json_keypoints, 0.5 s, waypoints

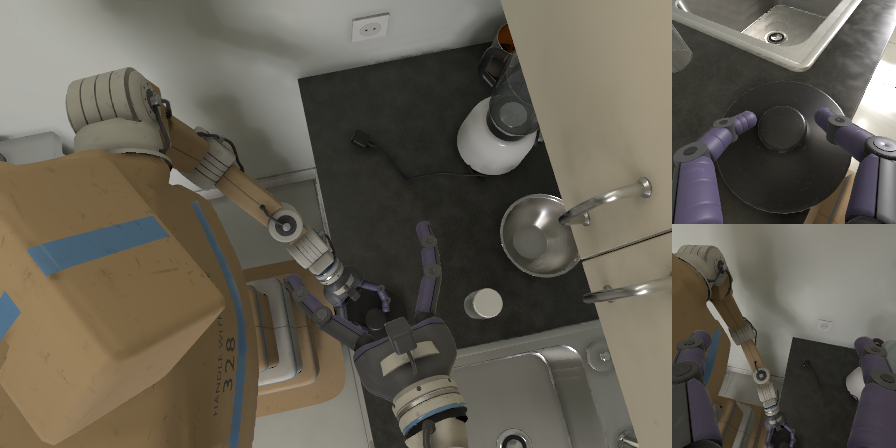R 288 11 702, -15 90 -40, 98 18 2, 126, tips 0 -74 146, 0 74 147. L 334 -30 56, 47 -69 -54, -83 -56 -1, 52, tips 0 36 146, 0 -33 146. Camera 248 -67 1252, 4 21 -98, 98 -20 -1
{"right": {"points": [306.3, -97.5, 750.3, 216.1, -2.2, 700.1, 359.8, 23.7, 703.4], "thumb": [0.0, -74.4, 146.1], "index": [0.0, 73.6, 146.7]}, "left": {"points": [277.3, 52.7, 121.4, 304.4, -50.5, 55.8, 364.0, -10.1, 56.4], "thumb": [0.0, 35.8, 145.6], "index": [0.0, -32.9, 145.7]}}

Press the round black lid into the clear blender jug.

{"right": {"points": [306.2, -97.4, 750.4, 216.1, -2.1, 700.1, 359.8, 23.7, 703.5]}, "left": {"points": [278.0, 55.9, 101.4, 301.0, -50.1, 35.8, 368.7, -4.2, 36.4], "thumb": [0.0, 39.5, 145.8], "index": [0.0, -39.0, 146.5]}}
